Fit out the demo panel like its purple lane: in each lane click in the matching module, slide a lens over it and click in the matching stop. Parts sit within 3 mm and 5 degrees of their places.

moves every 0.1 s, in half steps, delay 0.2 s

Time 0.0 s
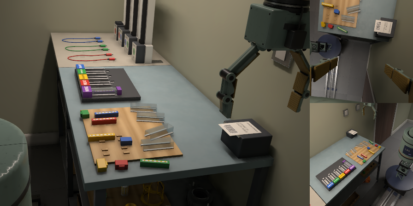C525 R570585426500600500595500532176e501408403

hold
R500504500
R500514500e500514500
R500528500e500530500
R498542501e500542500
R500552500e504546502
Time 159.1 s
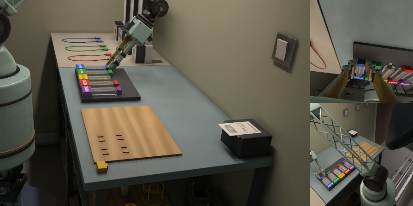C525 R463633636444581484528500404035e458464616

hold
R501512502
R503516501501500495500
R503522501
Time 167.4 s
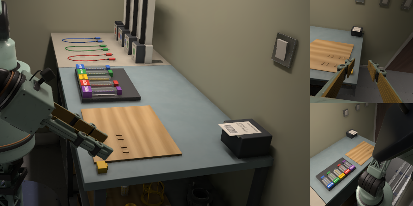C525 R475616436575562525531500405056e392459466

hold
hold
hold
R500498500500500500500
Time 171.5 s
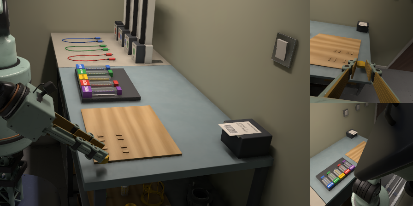C525 R472628448574564524531499405035e395464467

R503464606493498527500
R503470611493496532500
R502476609493498532500
R502482605493498532500
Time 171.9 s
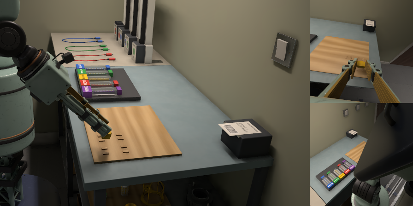C525 R473620470562576519530499405035e399446492

R502486600493498532500
R503488595494498529500
R503490586494498526500
R502494580495498524500
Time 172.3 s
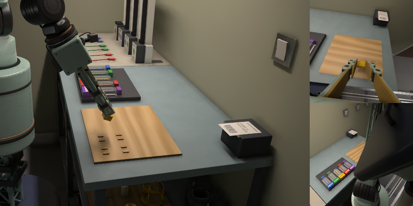C525 R473617491544589513530500405035e403435517

R501496571494500522500
R502496564495500519500
R502496561496500518500
R501496559496500518500
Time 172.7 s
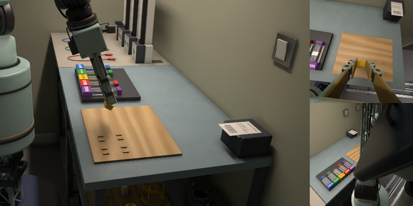C525 R474615507529595508530499405035e406430533

R500496560496500518500
R500498560496500518500
R501498562497500520500
R501498566496500521500
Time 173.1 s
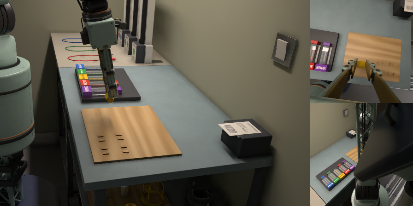C525 R474615520516599505530500405035e410429544

R499500574495500524500
R501500582493500525500
R501502587494502526500
R500504592494502526500
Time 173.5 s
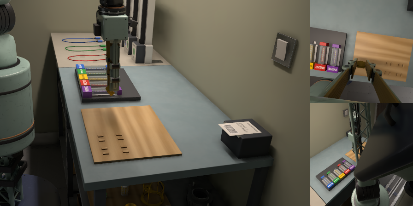C525 R475614535500600499530499405035e416429555

R501504594495500528500
R501506598494500531500
R501508603494502531500
R501512610495502532500
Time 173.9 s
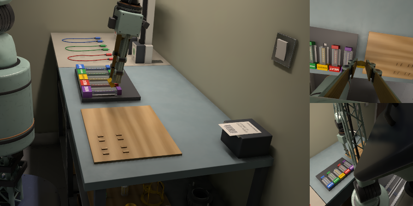C525 R475615554480598492530498405035e427433568

R500514613495502532500
R501520615495502532500
R500524613495504532500
R499530611496504530500
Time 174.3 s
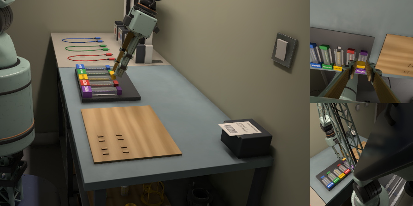C525 R475617578459590485530498405035e444444584

R499536604497504527500
R499544588499504519500
R500548564502504512500
R501542538
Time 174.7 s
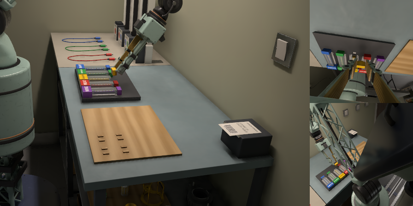C525 R476624599443580480529498404035e460459601

R501532518
R499518505503502498500
hold
hold
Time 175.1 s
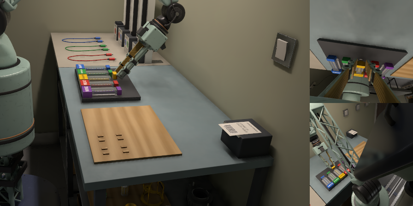C525 R476631604440578482528500404035e465465604

hold
R495504499501502497500
R489508497
R491510496502500496500
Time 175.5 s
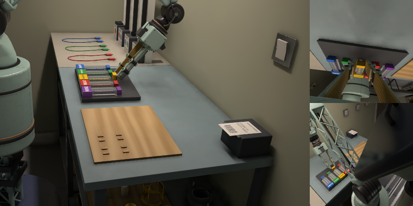C525 R475631604441579483528500404035e465464604

R497512499
R500510500
R501510502
hold
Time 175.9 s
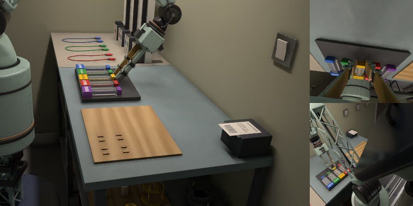C525 R474634604442580484528500404035e465464604

hold
R500510500
R500516500500500496500
R502522499501500495500
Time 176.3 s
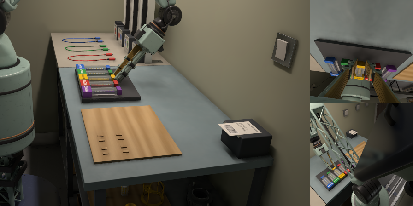C525 R474634604442580483528500404035e466465604

R499526498
R501526497
R499524498
R499510498
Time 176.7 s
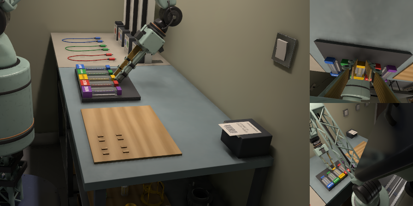C525 R474634604441579483528500404035e467466604

R499498498500500496500
R501496497
hold
hold
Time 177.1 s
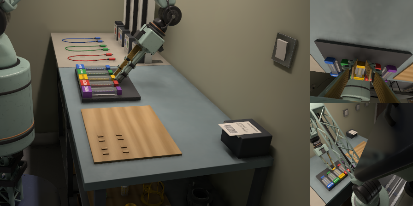C525 R474634604442580484527500404035e465465604

R501500497
hold
hold
R500500500500500500500
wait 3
R500500500500500500510
R501500497500500500506
hold
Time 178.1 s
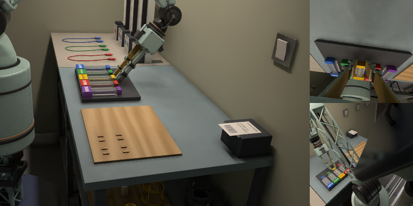C525 R474634604442580484527500404035e465465604

hold
hold
hold
R500500500500498500507
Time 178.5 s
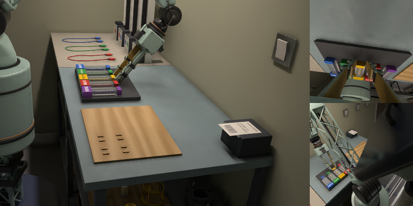C525 R474634604442580484527500404041e466465603

hold
hold
hold
R500492500
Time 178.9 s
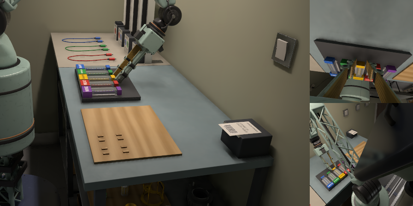C525 R474634604442580483528500404048e465465604

R500472500
R500448500500500500540
R500422500500500500540
R500410500498500501533
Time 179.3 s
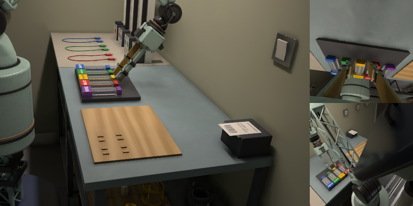C525 R474629604442580483528500404057e462461603

R500412500
R500428500
R499448498
R500468500
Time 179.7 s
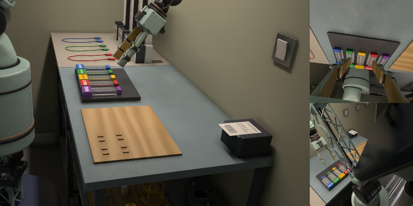C525 R474611604443581483528500404090e451451600

R500486500
hold
hold
hold
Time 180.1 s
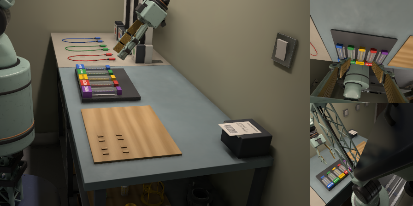C525 R474607604443580483528500404090e449449600

hold
hold
R498500501
hold
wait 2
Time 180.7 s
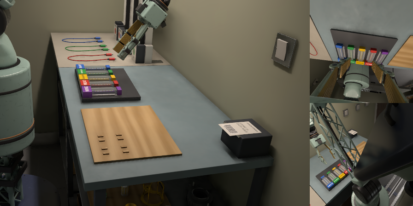C525 R474607604442580483528500404090e449449600

hold
hold
hold
hold
